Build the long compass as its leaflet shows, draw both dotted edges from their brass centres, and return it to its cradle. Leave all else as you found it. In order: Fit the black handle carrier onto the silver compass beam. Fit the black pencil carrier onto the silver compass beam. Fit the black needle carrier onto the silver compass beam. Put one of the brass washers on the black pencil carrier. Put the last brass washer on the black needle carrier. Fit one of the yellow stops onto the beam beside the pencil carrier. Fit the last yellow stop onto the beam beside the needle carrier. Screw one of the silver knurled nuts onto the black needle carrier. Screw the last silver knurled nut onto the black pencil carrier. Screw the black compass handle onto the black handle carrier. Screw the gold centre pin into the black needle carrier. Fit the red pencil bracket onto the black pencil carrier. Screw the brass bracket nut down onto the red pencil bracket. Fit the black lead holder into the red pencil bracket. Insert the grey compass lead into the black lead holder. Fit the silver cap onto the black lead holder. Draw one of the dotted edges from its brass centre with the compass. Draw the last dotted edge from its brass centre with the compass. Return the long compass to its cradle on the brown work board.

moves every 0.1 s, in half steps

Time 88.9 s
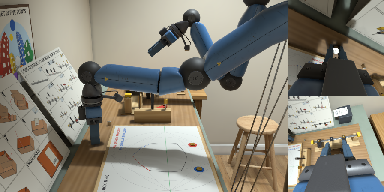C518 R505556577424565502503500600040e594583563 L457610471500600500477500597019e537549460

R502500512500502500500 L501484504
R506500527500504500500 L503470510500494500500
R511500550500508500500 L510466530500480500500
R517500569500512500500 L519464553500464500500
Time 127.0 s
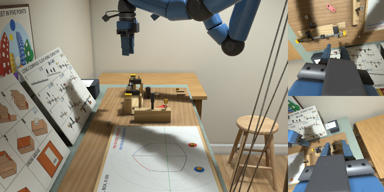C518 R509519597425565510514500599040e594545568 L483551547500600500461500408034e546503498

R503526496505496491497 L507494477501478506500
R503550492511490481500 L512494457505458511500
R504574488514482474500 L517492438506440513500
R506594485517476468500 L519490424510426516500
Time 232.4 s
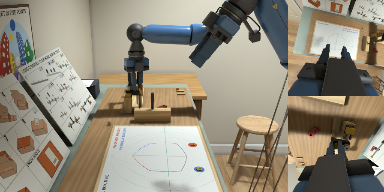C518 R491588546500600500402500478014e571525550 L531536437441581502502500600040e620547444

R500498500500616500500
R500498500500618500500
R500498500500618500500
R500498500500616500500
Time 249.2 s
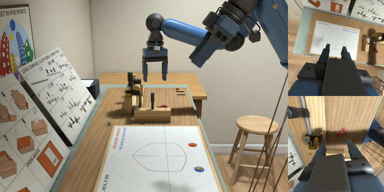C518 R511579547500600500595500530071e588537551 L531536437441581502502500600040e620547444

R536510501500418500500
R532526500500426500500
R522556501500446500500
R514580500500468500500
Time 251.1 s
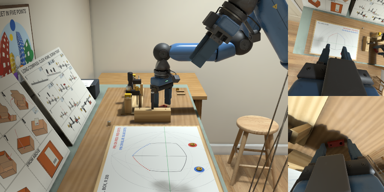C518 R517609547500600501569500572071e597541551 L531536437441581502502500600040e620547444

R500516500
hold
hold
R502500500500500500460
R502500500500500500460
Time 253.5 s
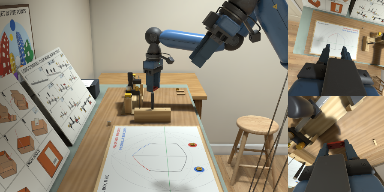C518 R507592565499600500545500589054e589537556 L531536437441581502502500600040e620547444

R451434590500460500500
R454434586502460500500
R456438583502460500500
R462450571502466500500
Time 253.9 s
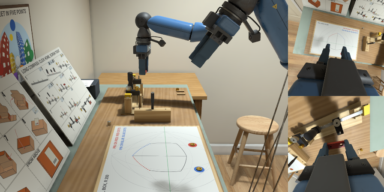C518 R497578584499600500517500599054e576529565 L531536437441581502502500600040e620547444

R470466558500472500500
R478500543500480500500
R484526528500488500500
R492532513502494502500
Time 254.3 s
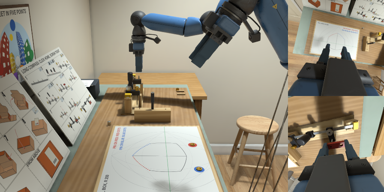C518 R493579592500600500504500600054e570522570 L531536437441581502502500600040e620547444

R498524502
R502514498
R502506498500500500500
hold
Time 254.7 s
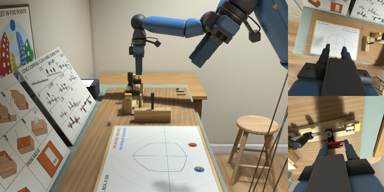C518 R493582592499600500503500600054e570522570 L531536437441581502502500600040e620547444

hold
hold
hold
R500498500
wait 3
R500508500
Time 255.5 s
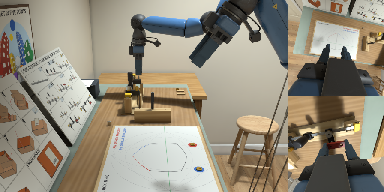C518 R493582592499600500503500600054e570522570 L531536437441581502502500600040e620547444

R500516500498500498500
R500520500
R500522500
R500522500
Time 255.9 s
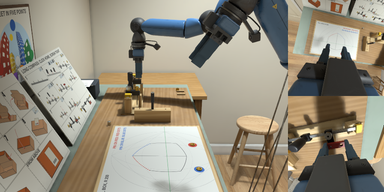C518 R493587592500600499503501600054e569521570 L531536437441581502502500600040e620547444

R500516500
hold
R500504500
R500504500500500500500
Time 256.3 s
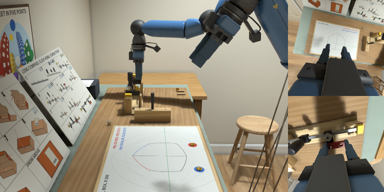C518 R492588592499600500503500600054e569521570 L531536437441581502502500600040e620547444

hold
R500506500
R500510500
R500518500
R500526500
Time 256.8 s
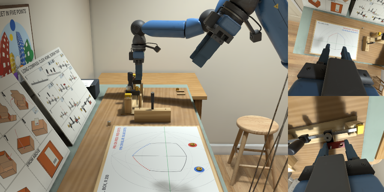C518 R493589592499600500503500600054e569521571 L532536437441580502502500600040e620547444

R500532500
R500538500
R500544500
R500546500
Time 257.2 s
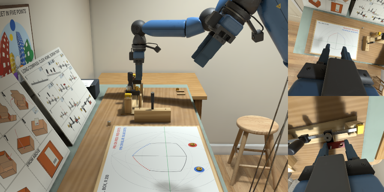C518 R493589592499600500503500600054e568520571 L533535436440580502502499600040e620547444

hold
R500534500
R500524500
R500512500
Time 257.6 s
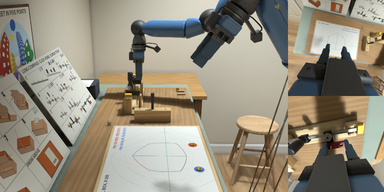C518 R493589592499600500503500600054e568521571 L532536437441580502502500600040e620547444

R500504500
R500502500
hold
hold
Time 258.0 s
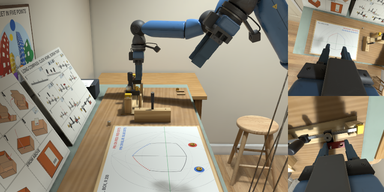C518 R492589592500600500503500600054e569521570 L531536437441581502502500600040e620547444

R500500500
R500500500500500500513
hold
hold
hold
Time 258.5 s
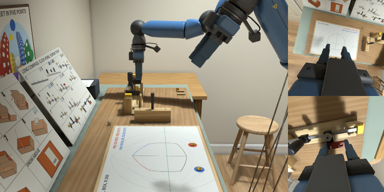C518 R492589592500600500503500600056e569521570 L531536437441581502502500600040e620547444

hold
hold
hold
hold
R500484498
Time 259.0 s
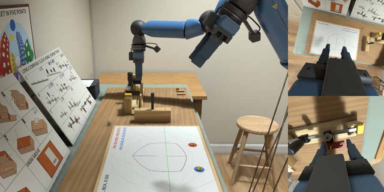C518 R493588592500600500503500600067e569521570 L531536437441581502502500600040e620547444

R502470500500498500465
R510460503500492500500
R521458507500482500500
R540478516500464500500
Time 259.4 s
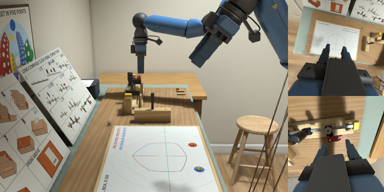C518 R495580593499600500492500600054e572524570 L531536437441581502502500600040e620547444

R557504524500448498500
R575524531500434498500
R586530534500422498500
R592534537500416500500
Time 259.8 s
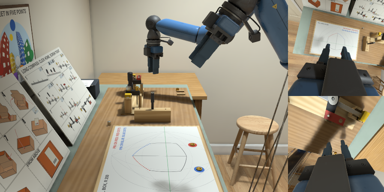C518 R512585600500600500443500582032e584533571 L531536437441581502502500600040e620547444

R590534537500416500500
R590534535500416498500
R588532534502418498500
R578528531502428500500
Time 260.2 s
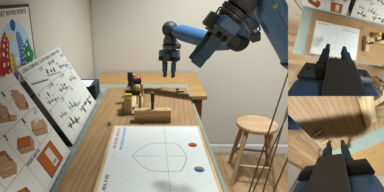C518 R532592608500600500406500533032e600540569 L531536437441581502502500600040e620547444

R565526525500438500500
R548532519500454498500
R531536512500470498500
R515532506500486500500
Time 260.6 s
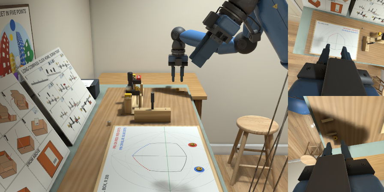C518 R541599612500600500400500503032e607543568 L531536437441581502502500600040e620547444

R504524503
R500512500
hold
R500500500
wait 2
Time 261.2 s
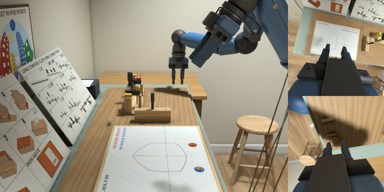C518 R541602612500600500400500503032e608543568 L531536437441581502502500600040e620547444

hold
hold
R498516500
R498530500500498500500
R500532500
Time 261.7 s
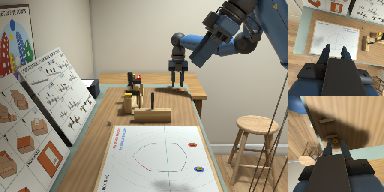C518 R541606612500600500400500502032e608543568 L531536437441581502502500600040e620547444

R500526500
R500516500
hold
hold
R500498500500500500468
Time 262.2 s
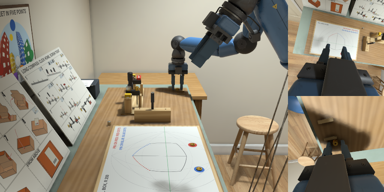C518 R541609612500600500400500502032e607543568 L531536437441581502502500600040e620547444

hold
hold
hold
hold
hold
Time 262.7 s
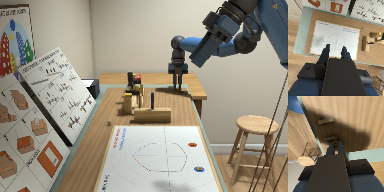C518 R541609612500600500400500502014e607543568 L531536437441581502502500600040e620547444

hold
hold
R500488498
R494474497500498500500
R479462491500488500500
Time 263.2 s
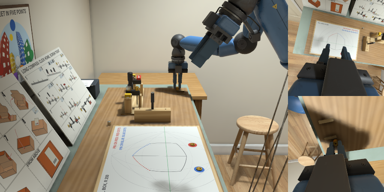C518 R541606612500600500400500502014e607543568 L531536437441581502502500600040e620547444

R460454482500476500500
R437450471500462498500
R420448465500454500500
R414448462500450500500
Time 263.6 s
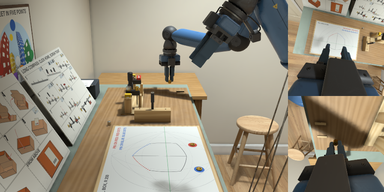C518 R528595606500600500403500475014e599540569 L531536437441581501502500600040e620547444

R413448460500448500500
R413446460500448500500
R415446460500448500500
R416448462498452502500
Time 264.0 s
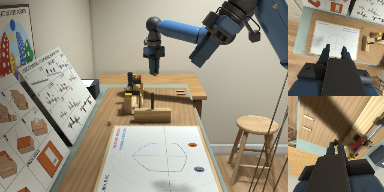C518 R508584597501600501421501439014e583532570 L531536437441581501502500600040e620547444

R422452465498456502500
R435462471500462500500
R449474477500468500500
R464498483500478502500
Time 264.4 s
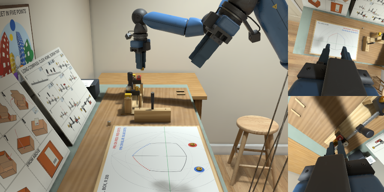C518 R494576590501600500442500419014e570523569 L531536437441581502502500600040e620547444

R477520489500486502500
R490526497
R496520499500498500500
R500512500
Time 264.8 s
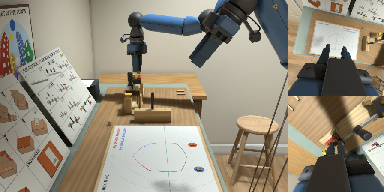C518 R490580589500600500448500415014e568520569 L531536437441581502502500600040e620547444

R500504500
hold
hold
hold
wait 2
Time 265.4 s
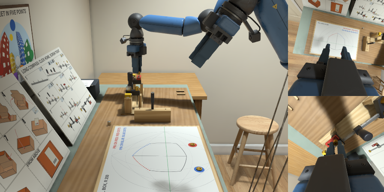C518 R490581589500600500448500415014e568520569 L531536437441581502502500600040e620547444

R502508500
R502514500
R502516500
R500514500
